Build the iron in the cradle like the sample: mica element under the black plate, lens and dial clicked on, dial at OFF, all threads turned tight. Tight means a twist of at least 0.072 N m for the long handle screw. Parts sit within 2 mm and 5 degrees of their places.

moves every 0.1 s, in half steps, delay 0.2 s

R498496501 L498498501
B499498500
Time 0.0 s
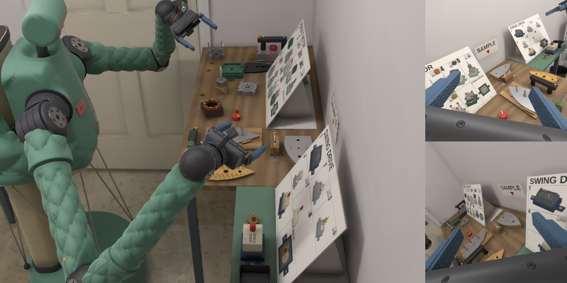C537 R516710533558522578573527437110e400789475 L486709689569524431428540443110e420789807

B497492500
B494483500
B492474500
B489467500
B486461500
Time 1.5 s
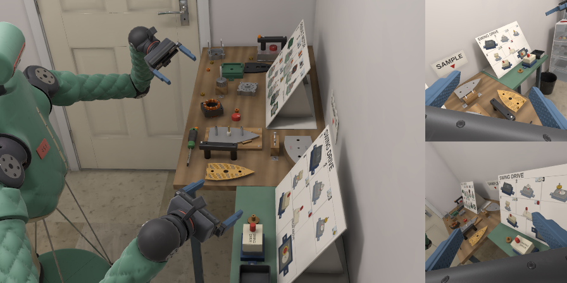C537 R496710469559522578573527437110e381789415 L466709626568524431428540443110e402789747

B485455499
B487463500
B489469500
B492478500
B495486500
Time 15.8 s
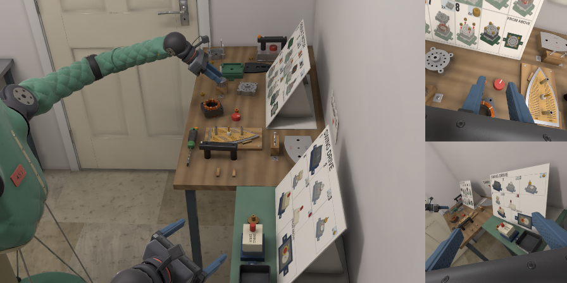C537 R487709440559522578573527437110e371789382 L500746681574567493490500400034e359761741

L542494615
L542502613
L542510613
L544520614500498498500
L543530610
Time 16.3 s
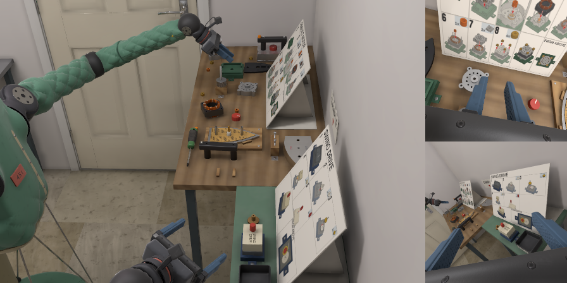C537 R487709440559522578573527437110e371789382 L512743713574567493491500400028e360758742

L540540607
L540550605
L538556598
L538564596
L537568592
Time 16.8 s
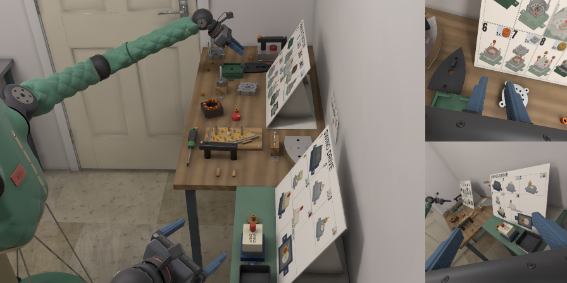C537 R487709440559522578573527437110e371789382 L524752743574567493491500400028e366761739

L538566579
L536556564
L529544542
L522528520
L511512507
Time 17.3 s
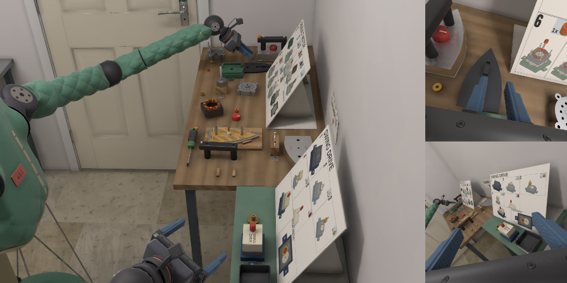C537 R487709440559522578573527437110e371789382 L534771768574567493491500400028e377766733

hold
hold
hold
hold
hold
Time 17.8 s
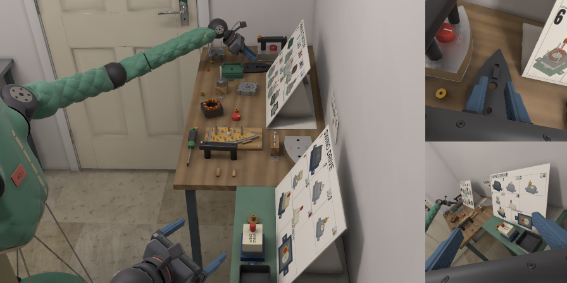C537 R487709440559522578573527437110e371789382 L538775771574567494492500400028e381766731

L499494498
hold
hold
hold
L509506498
L521518497
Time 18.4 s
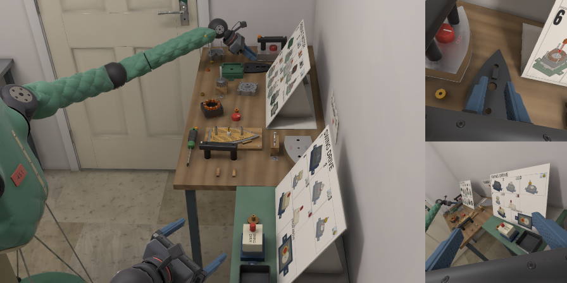C537 R487709440559522578573527437110e371789382 L538775770574567494492500400028e381766731

L531526493
L532528494
L528522497
L519514497
L513510497
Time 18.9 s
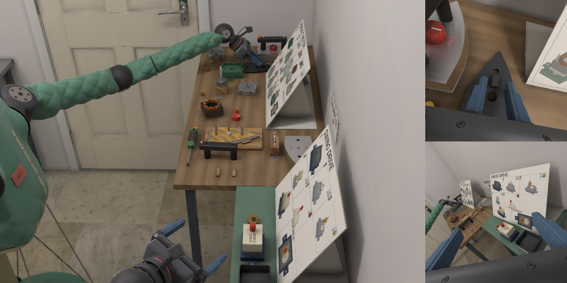C537 R487709440559522578573527437110e371789382 L545781770574567494491500400028e388767726

L509506498
L505502497
hold
hold
L498498500498500500472
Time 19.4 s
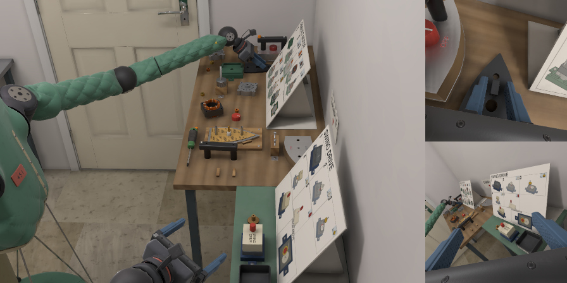C537 R487709440559522578573527437110e371789382 L548784769574567494492500400028e393768723

hold
hold
hold
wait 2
L498484500
L498466500
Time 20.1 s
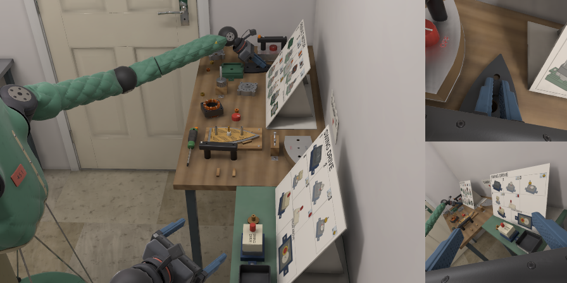C537 R487709440559522578573527437110e371789382 L548784770574567493491499400012e393768723

L496432499
L494404499
L495386497
L496380493
L491382477
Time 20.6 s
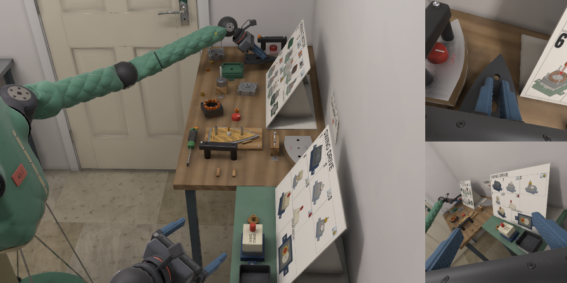C537 R487709440559522578573527437110e371789382 L548773770574567493492499400012e394763724

L486398455e509478498
L477426426e490504506
L470460404e477522511
L468480389500500500500
L468490389
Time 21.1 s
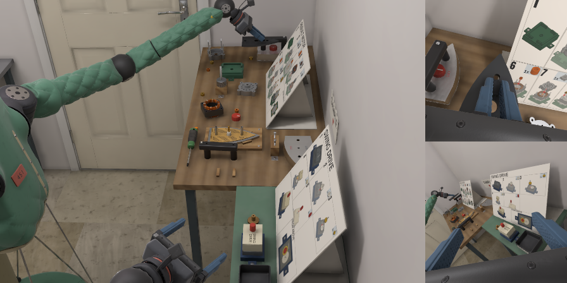C537 R487709440559522578573527437110e371789382 L546747761574567494492500400012e393755727

L468494387
L468496389
L467496385
L467496385
L466494387
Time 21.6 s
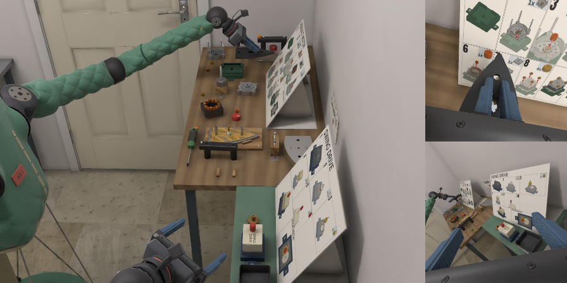C537 R487709440559522578573527437110e371789382 L537745727574567494493500400012e382761732

L466496387
L468496389
L467496385
L468494389
L466496387502500500500
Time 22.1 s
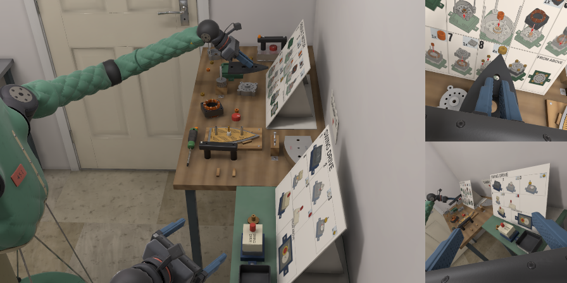C537 R487709440559522578573527437110e371789382 L529745697574567494492500400012e379764733

L466496387
L468494387
L468494387
L467496391
L466498389
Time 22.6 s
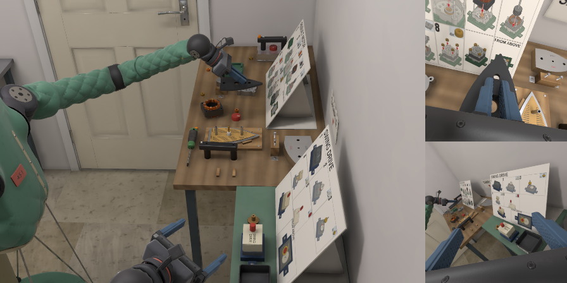C537 R487709440559522578573527437110e371789382 L520745666574567495493501400012e385767729

L467504391
L473532409
L478560431
L486570464
L494562490
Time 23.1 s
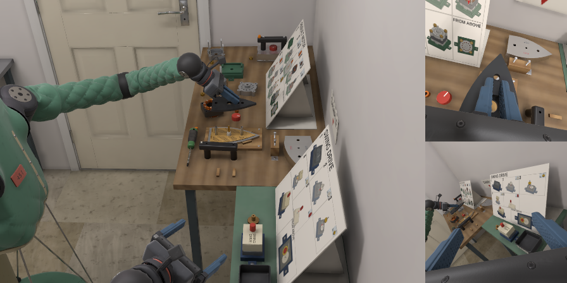C537 R487710440559522578573527437110e371789382 L513750638574567495493501400012e394773720

L496542501
L498520501
L498508501
L496506501
L495504503
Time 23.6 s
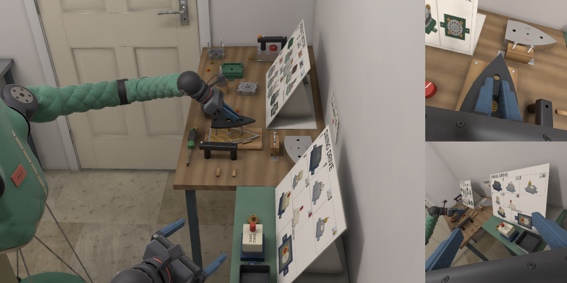C537 R487709440559522578573527437110e371789382 L512764634574567495492501400012e391780719

L497504503
L497506503
L498504501
hold
hold
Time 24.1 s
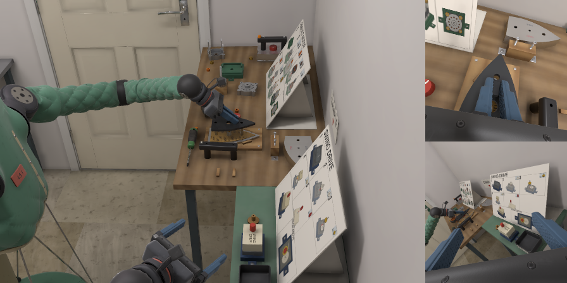C537 R487710440559522578573527437110e371789382 L512767635574567495492501400012e390781719

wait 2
L497496503
L497496505
hold
L497494503
hold
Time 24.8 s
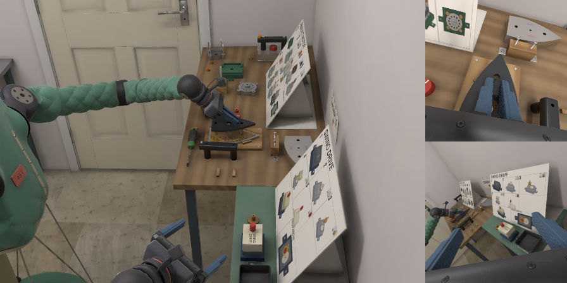C537 R487710440559522578573527437110e371789382 L512767635574567495492501400012e390781720

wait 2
L498496501498502500500
L496498501
L495502503
L498504501
L498506501
L498508501
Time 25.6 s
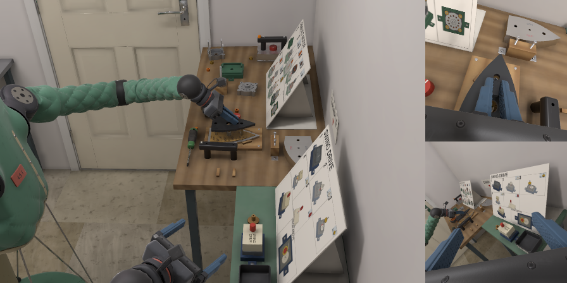C537 R487710440559522578573527437110e371789382 L512767635574567494491500400012e389781720

L496508501
L496506501
L498504501
L498506501
L498506501
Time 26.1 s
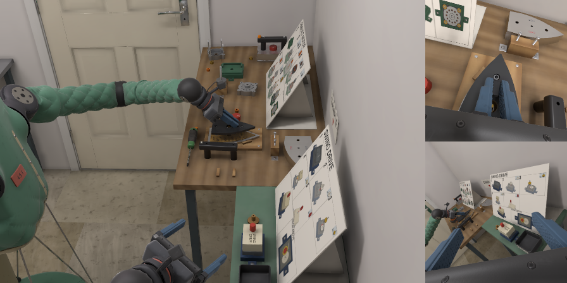C537 R487710440559522578573527437110e371789382 L512771635574567494491500400012e388783720

L497506503
L497506503
L496506501
L496506501
L498510501
